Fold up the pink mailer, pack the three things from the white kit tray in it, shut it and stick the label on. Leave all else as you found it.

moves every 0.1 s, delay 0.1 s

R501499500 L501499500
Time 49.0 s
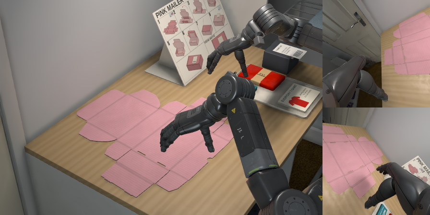C536 R559715595500600500402500519096t515488623i521606624m504606625r487607622l472604602e624704647 L524708493500600500598500481096t515512623i521394624m504394625r487393622l472396602e572693421

R501495500e501494500 L502495500
R502487500500500501500e505483501 L502486500500500501500e500501507
R503477499e508471501 L503476499e501500511
R503471499e508466499 L503472499e502496514
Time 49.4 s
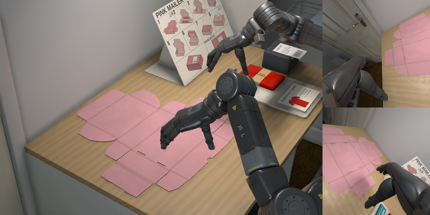C536 R559712595499600500402499519096t515488623i521606624m504606625r487607622l472604602e625701647 L524704493499600500598501481096t515512623i521394624m504394625r487393622l472396602e572692422

R501470499e507466498 L501471499e503490513
R500474500e506469498 L500475500e503489512
R499479500e506472498 L499480500e503491511
R499487500e507477499 L499487500e505495510
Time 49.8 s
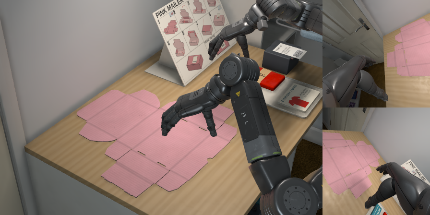C536 R560701595499600500402499519096t515488623i521606624m504606625r487607622l472604602e628688647 L524693493499600500598501481096t515512623i521394624m504394625r487393622l472396602e573689427

R499495500500500499500e506486499 L499494500500500499500e504501509
L500500500e502504506
hold
hold
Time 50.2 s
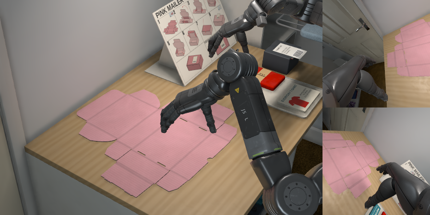C536 R559699595500600500402501519096t515488623i521606624m504606625r487607622l472604602e630681646 L524692493501600500598499481096t515512623i521394624m504394625r487393622l472396602e574689430

hold
hold
B502503496
B506512486
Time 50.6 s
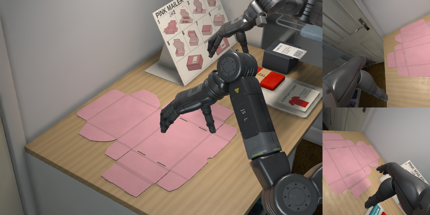C536 R559699595500600500402500519096t515488623i521606624m504606625r487607622l472604602e630681646 L524692493501600500598499481096t515512623i521394624m504394625r487393622l472396602e574689430

B512524472
B519535458
B524543447
B528550439
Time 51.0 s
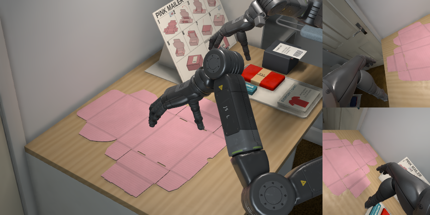C536 R560699595500600500404500528096t515488623i521606624m504606625r487607622l472604602e633681641 L514691497500600500596500472096t515512623i521394624m504394625r487393622l472396602e562689429

B531553435
B532555432
B531553433
B529550437
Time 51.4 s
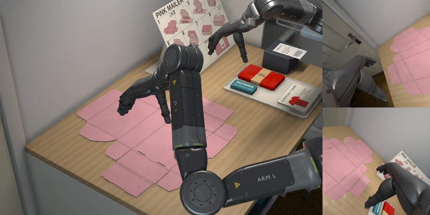C536 R558699595500600500412500547096t515488623i521606624m504606625r487607622l472604602e640681626 L494692508501600500589499454096t515512623i521394624m504394625r487393622l472396602e529689432

B525544446
B520536457
B514526468
B507514482
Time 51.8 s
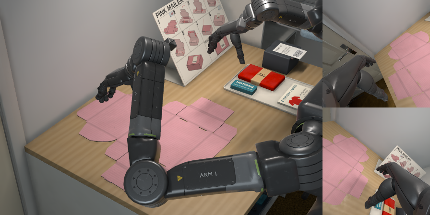C536 R557699595500600500420500560096t515488623i521606624m504606625r487607622l472604602e643681612 L480692519501600500580499440096t515512623i521394624m504394625r487393622l472396602e501689440

hold
hold
hold
hold
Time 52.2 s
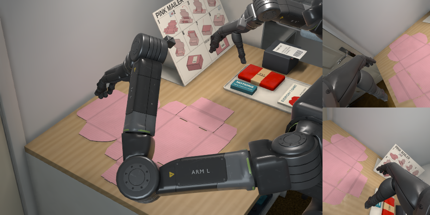C536 R558699596500600500421500561096t515488623i521606624m504606625r487607622l472604602e644681610 L481691521500600500579500439096t515512623i521394624m504394625r487393622l472396602e497689442

hold
hold
hold
hold
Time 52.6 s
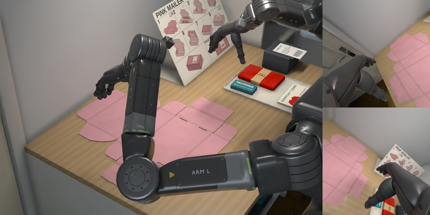C536 R557699596500600500421500561096t515488623i521606624m504606625r487607622l472604602e644681610 L480692521500600500579499439096t515512623i521394624m504394625r487393622l472396602e497689442

hold
Ri499500500m500495500r500499500
Ri497500500m500471496r500482501l500495503
Ri495500500m501447477r501452490l503467506
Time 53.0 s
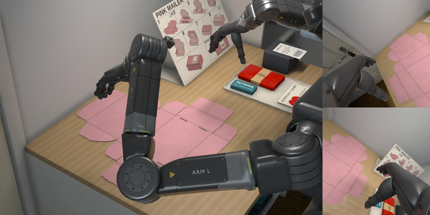C536 R558699596500600500421500561096t515488623i521606624m504603625r487606622l472604602e644681610 L480692521500600500579499439096t515512623i521394624m504394625r487393622l472396602e497689442

Ri495500500m502448460r502438461l507440489
Rm502469456r502456449l507443460
Rm501489471l502471455
Rr501498481
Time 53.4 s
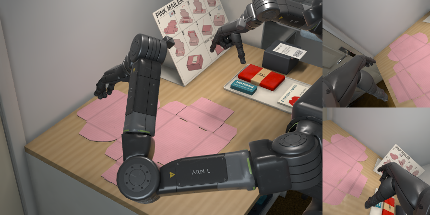C536 R558699596500600500421500561072t515488623i515605624m506545581r489540579l478538580e644681610 L480692521500600500579499439096t515512623i521394624m504394625r487393622l472396602e497689442

Rl500501489
Rr500500495l501500495
hold
hold
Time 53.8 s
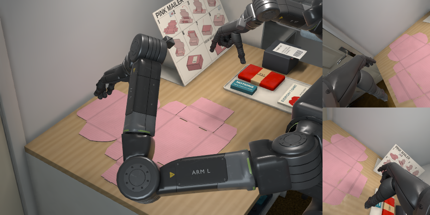C536 R558699596500600500421500561072t515488623i515605624m506543574r490540567l478539560e644681610 L480692521500600500579499439096t515512623i521394624m504394625r487393622l472396602e497689442

Li499500500m500507500r500502500
Li497500500m500533494r500520501l501508504
Li495500500m501555473r501551487l503537506
Li495500500m502551457r502562458l507561486
Lm502528461r502542447l506553460
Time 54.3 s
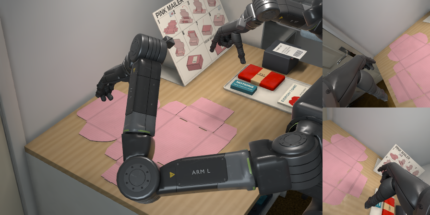C536 R558699596500600500421500561072t515488623i515605624m506543574r490540566l479539559e644681610 L480692521500600500579499439085t515512623i518395624m504429617r488418621l473409608e497689442

Lr502515462l505527456
Lm500502492r501501486l501504474
Lm500500494l500500491
Lr500500498
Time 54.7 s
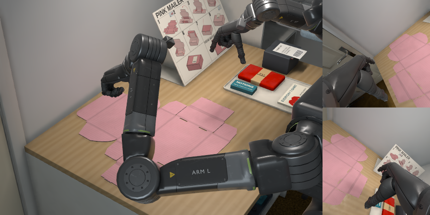C536 R558699596500600500421500561072t515488623i515605624m506543574r490540566l479539559e644681610 L480692521500600500579499439071t515512623i515395624m506457579r490460570l479462565e497689442

Ll500500498
R500499499 Lr500500498l500500498
R499500498499500500500 Lr500500498
R497502495497500501500 Ll500500498
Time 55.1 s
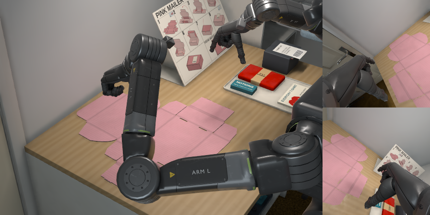C536 R557699596500600500421500561072t515488623i515605624m506543574r490540566l479539559e644681610 L480692521500600500579499439072t515512623i515395624m506456574r490460567l479462561e497689442

R494504490493500502500
R491506485489500503500e498502500
R487508480486500504500e497501500
R485509476482500504500e497503500
